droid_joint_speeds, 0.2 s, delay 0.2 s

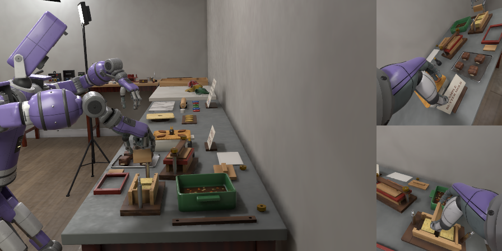R joints 123 71 -93 89 98 -47 24, 596 -335 168, 9 39 -92, 100 -3 9, 36, tips 15 12 125, 15 82 126, 6 45 62, -10 43 56. L joints 108 77 -59 113 95 -75 6, 468 285 218, -1 -1 -100, -85 52 0, 54, tips 15 -12 125, 24 -81 125, 7 -81 125, -10 -40 66. Torso joints 434. Base. Camera 758 -1531 490, -1 98 -20, 100 0 -3

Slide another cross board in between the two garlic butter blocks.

[-0.14, 0.01, 0.03, -0.05, 0.16, 0.11, -0.16, 0.78, 0.000, 0.000, 0.000, 0.000, 0.000, 0.000, 0.000, 0.000, 0.000, 0.000, 0.000, 0.000, 0.00, 0.00, 0.00, 0.00, 0.00, 0.00, 0.00, 0.43, 0.000, 0.000, 0.000, 0.000, 0.000, 0.000, 0.000, 0.000, 0.000, 0.000, 0.000, 0.000, 0.001, 0.000, 0.000, 0.00]
